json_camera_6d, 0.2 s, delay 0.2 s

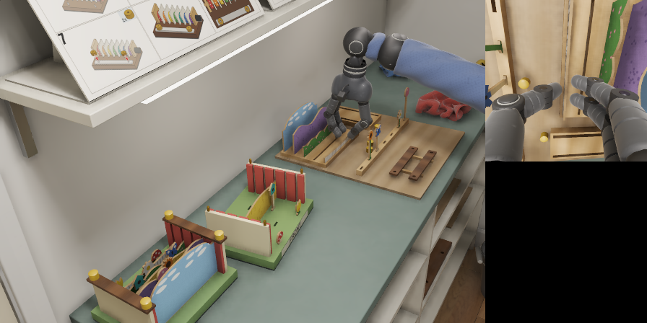R 294 -88 1473, 0 82 57, -82 -33 47, 12, tips 0 -18 177, 15 17 178, -15 17 178. Base. Camera 1595, -7 -85 -52
{"arm": {"position": [0.294, -0.088, 1.473], "rotation": [-0.579, 0.466, -0.669, -0.815, -0.334, 0.473], "gripper": 0.012, "thumb": [0.000, -0.018, 0.177], "index": [0.015, 0.017, 0.178], "middle": [-0.015, 0.017, 0.178]}, "base": [0.000, 0.000, 0.000]}

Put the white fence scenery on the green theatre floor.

{"arm": {"position": [0.293, -0.077, 1.480], "rotation": [-0.580, 0.459, -0.673, -0.815, -0.341, 0.469], "gripper": 0.012, "thumb": [0.000, -0.018, 0.177], "index": [0.015, 0.016, 0.178], "middle": [-0.015, 0.017, 0.178]}, "base": [0.000, 0.000, 0.000]}
